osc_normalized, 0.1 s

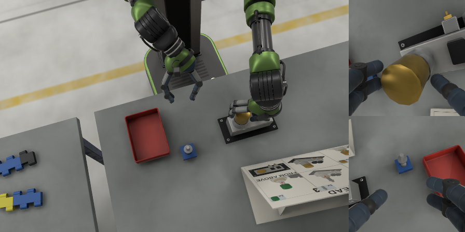R 516 -175 210, 59 -20 -79, -32 -95 0, 47, tips 0 -33 145, 12 32 147, -12 32 147. L 621 0 135, -20 -32 -92, 48 79 -38, 58, tips 0 38 145, 12 -37 147, -12 -37 147. Base. Camera 868 -265 1044, -34 5 -94, 33 94 -6

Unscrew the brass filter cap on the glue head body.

[0.000, 0.000, 0.000, 0.000, 0.000, 0.000, 0.25, 0.000, 0.000, 0.000, 0.000, 0.000, 0.000, 0.000, 0.000, 0.000, 0.005, 0.000, 0.000, 0.000, 0.003, -0.330, 0.07, 0.000, 0.000, 0.000, 0.000, 0.000, 0.000, 0.000, 0.000, 0.000, 0.000, 0.000, 0.000]
